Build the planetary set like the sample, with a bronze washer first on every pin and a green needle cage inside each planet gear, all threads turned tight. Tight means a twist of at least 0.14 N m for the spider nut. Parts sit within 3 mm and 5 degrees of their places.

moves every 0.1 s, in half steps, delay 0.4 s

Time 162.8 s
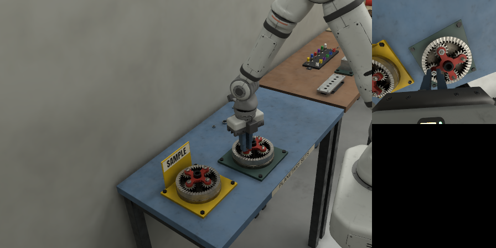C533 R529684494500600500593500536012e572548466

R499504496500622500500
R499504496500624500500
R500504498500624500500
R500504498500622500500
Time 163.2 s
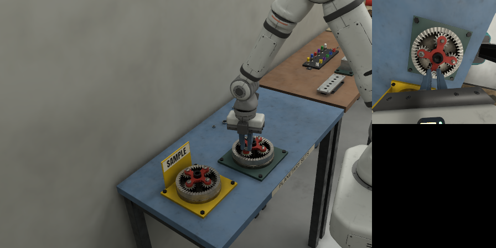C533 R530684494500600500588500452012e572547466

R500504498500614500500
R500504498500574500500
R500504498500532500500
hold
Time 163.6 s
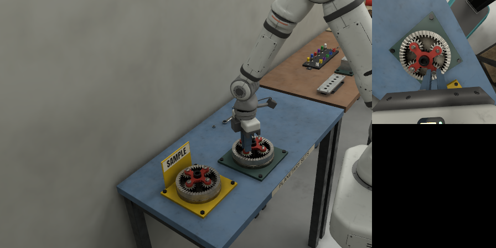C533 R530684493500600500520500402012e572547466

hold
R500504498500500500510
R500504498500500500507
hold
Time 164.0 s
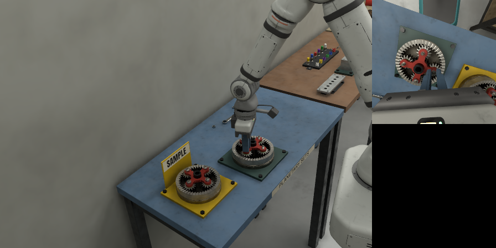C533 R530684493500600500466500406012e572547466

hold
R500498500500492500500
R500498500500450500500
R500500500498406500500
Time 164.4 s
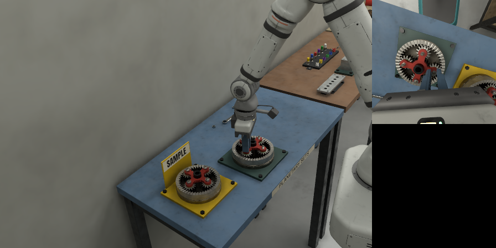C533 R530685493500600500465500406018e572548466

R500500500498384500500
R500500500500380500500
R500500500500378500500
R500500500498378500500
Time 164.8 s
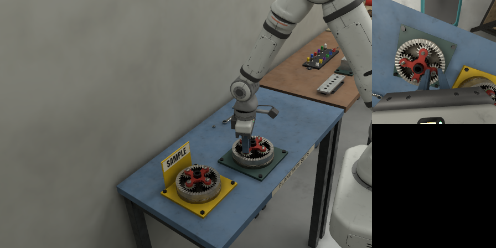C533 R529685493500600500478500402019e572548466

R500500500498378500500
R500500500500378500500
R500500500500376500500
R500500500498378500500
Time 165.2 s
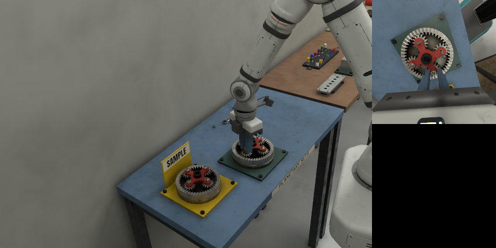C533 R529685493500600500559500419019e572548466

R500500500498378500500
R500500500498378500500
R500500500500378500500
R500500500500378502500
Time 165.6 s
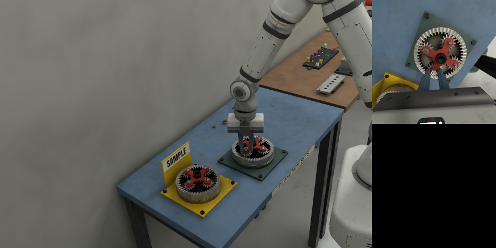C533 R529685493500600500600500493019e572548466

R500500500498378500500
R502498500498378500500
R500500500500378500500
R500500500500378502500
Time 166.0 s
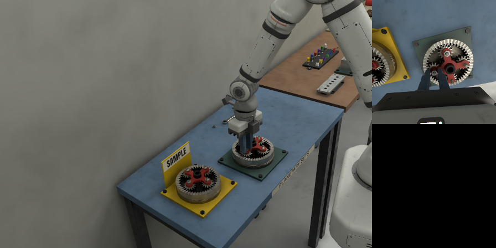C533 R529685493500600500569500572019e572548466

R500500500500378500500
R500500500500378500500
R500500500498378500500
R502500500498378500500
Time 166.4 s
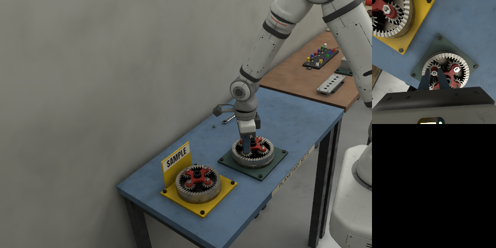C533 R529685493500600500479500598019e572548466

R500498500500378500500
R500498500500384502488
R500500500500426500500
R502500502500470500500
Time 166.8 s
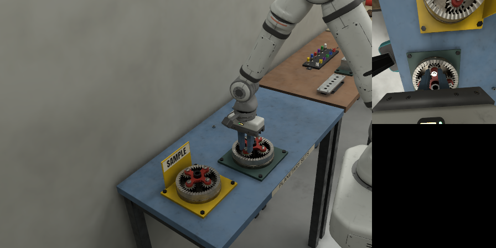C533 R529685493500600500417500556019e572548466

R500500500
hold
hold
R500500500500510500500
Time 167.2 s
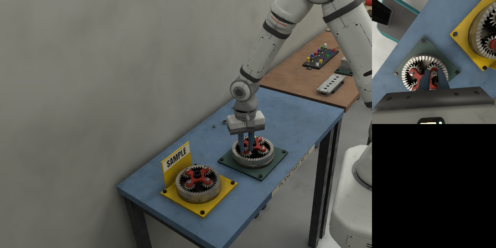C533 R530685493500600500401500485017e572548466

R500500500500550500500
R500500500500592500500
R500500500500616500500
R502500500500622500500
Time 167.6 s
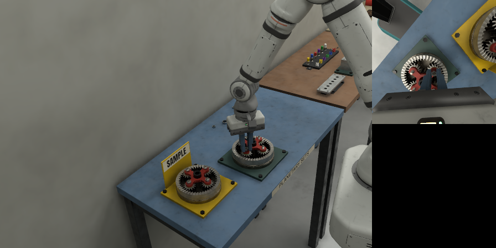C533 R529685493500600500402500483012e572548466

R502500500502622500500
R502500500502622498500
R502500500500622498500
R502500500500622500500
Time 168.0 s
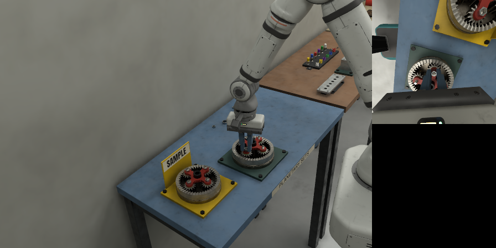C533 R529685493500600500411500546012e572548466

R502500500500622500500
R502498498500622498500
R502498498500622498500
R502498498500622498500
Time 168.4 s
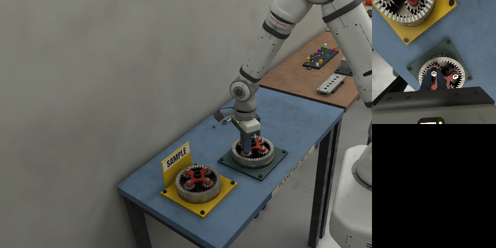C533 R529685493500600500478500598012e572548466

R502498498500622500500
R502498498500622500500
R501498496500622500500
R501498496500622498500
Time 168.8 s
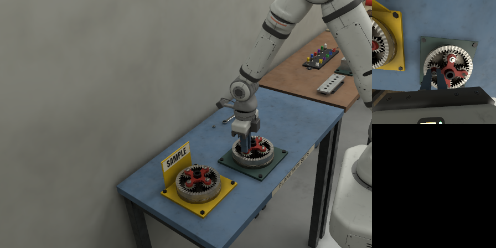C533 R529685493500600500560500580012e572548466

R501498496500622498500
R501498496500622500500
R499498496500624500500
R499498496500624500500
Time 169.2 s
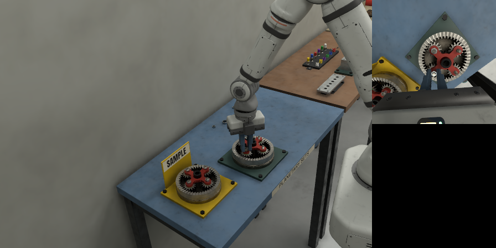C533 R529685494500600500600500505012e572548466

R499498496500622500500
R499498496500622498500
R500498498500622498500
R500498498502614500510
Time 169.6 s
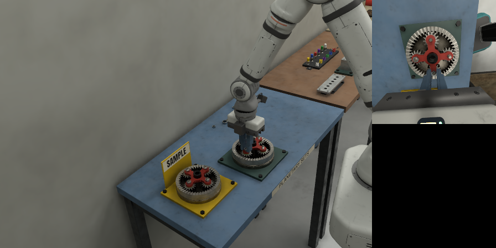C533 R530685493500600500568500426012e572548466

R500498498502574500507
hold
hold
R500500500500492500500
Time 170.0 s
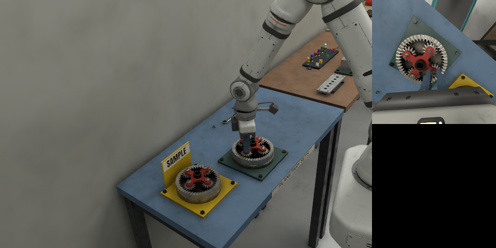C533 R530685493500600500487500401012e572548466

R500500500498452500500
R500500500498408500500
R500500500498382500500
R500498500500378502500
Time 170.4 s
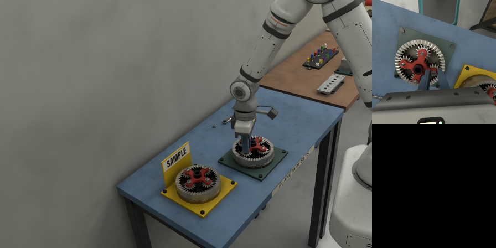C533 R530685493500600500466500406019e572548466

R500498500500378502500
R500500500500378500500
R500500500498378500500
R500500500498378500500
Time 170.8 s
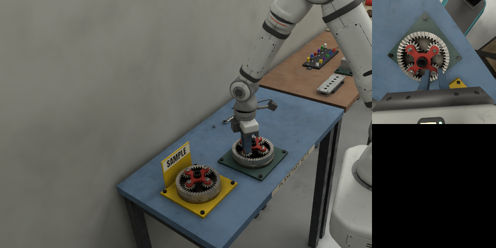C533 R530685493500600500530500405019e572548466

R500500500500378500500
R500500500500378500500
R500500500498378500500
R500498500498378500500
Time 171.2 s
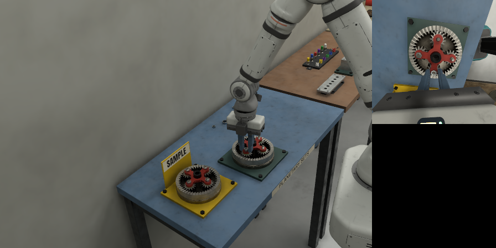C533 R529685493500600500592500461019e572548466

R500498500500378500500
R500500500500378500500
R500500500500378500500
R500500500498378500500
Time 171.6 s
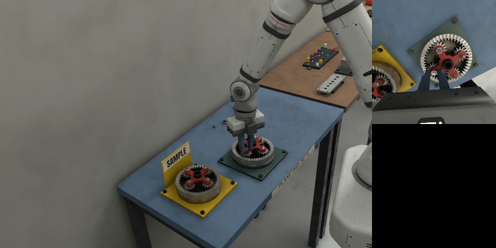C533 R529685493500600500589500546019e572548466

R500500500498378500500
R502500500500378500500
R500500500500376502500
R500498500498376500500
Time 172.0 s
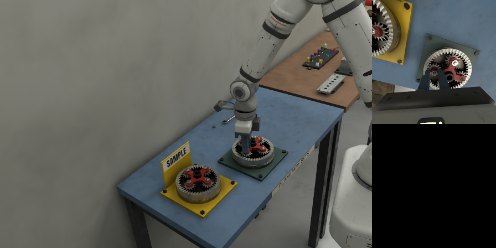C533 R529685493500600500522500598019e572548466

R500500500498378500500
R500500500500378500500
R502500500500378502500
R500498500500386500488
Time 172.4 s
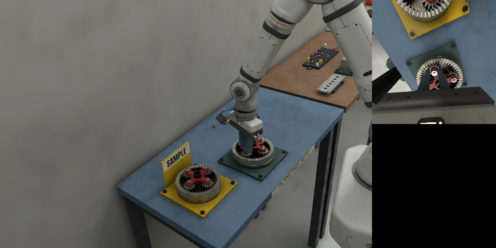C533 R529685493500600500439500579019e572548466

R500500500500426500500
hold
hold
hold
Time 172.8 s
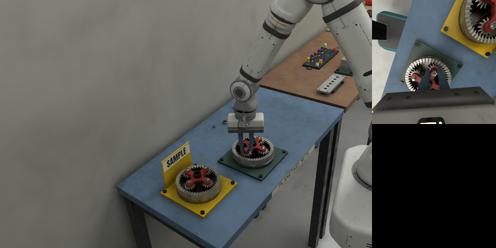C533 R530685493500600500400500505019e572548466

hold
hold
hold
R500500500500548500500
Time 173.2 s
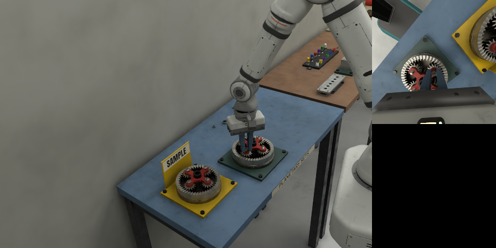C533 R529685493500600500402500483012e572548466

R500500500500596500500
R500500500500620500500
R502500500500622500500
R502498500500622500500
R502498500500622500500
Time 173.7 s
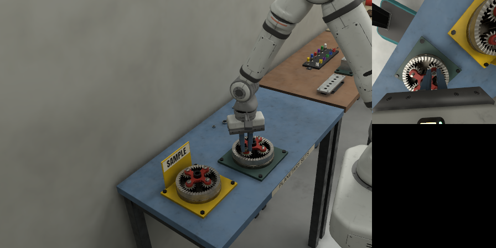C533 R529685493500600500400500505012e572548466

R502498500500622498500
R502498500500622498500
R504498499502622498500
R504498497502622498500
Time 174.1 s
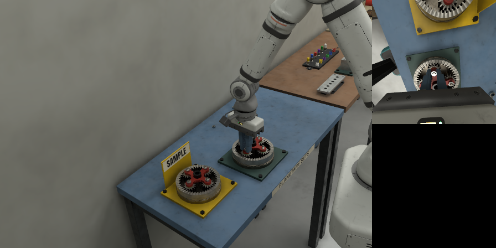C533 R529685493500600500448500585012e572548466

R504498497500622498500
R504498497500622500500
R504498497500622500500
R503498495500622498500
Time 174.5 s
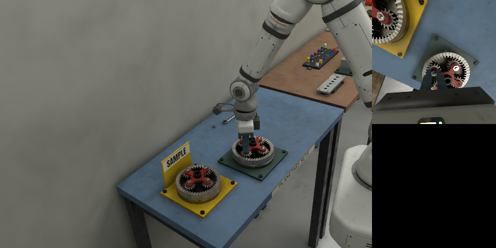C533 R529685493500600500521500598012e572548466

R501498496500622498500
R501498496500622498500
R501498496500622500500
R501498496500622500500
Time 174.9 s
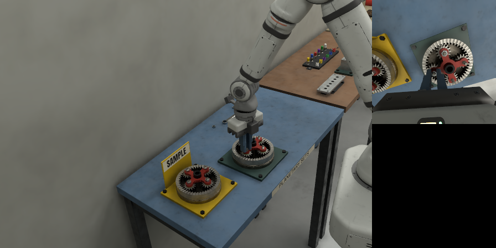C533 R529685494500600500588500547012e572548466

R499498496500622500500
R499498496500622500500
R499498496500622500500
R499498496500624500500
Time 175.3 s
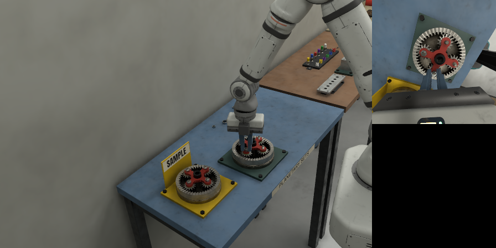C533 R530685494500600500593500462012e572548466

R499498496500624500500
R500498498500614500510
R498498498500574500507
hold
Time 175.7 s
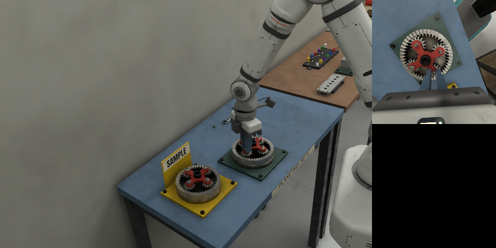C533 R530685493500600500531500405012e572548466

hold
R500498500500492500500
R502498500500454500500
R500500500500410500500
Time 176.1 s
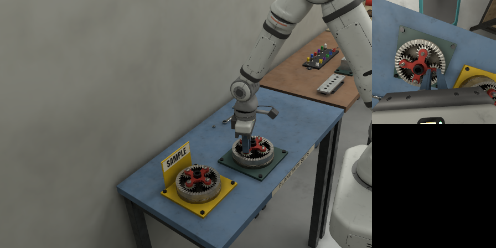C533 R530685493500600500466500406017e572548466

R500500500500386500500
R500500500500384500500
R500500500498384500500
R500500500498382500500
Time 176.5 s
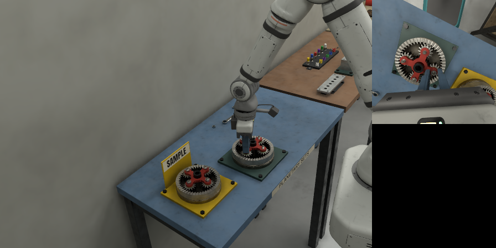C533 R530685493500600500486500401019e572548466

R500500500498382500500
R500500500500382500500
R500498500500384500500
R500500500498384500500
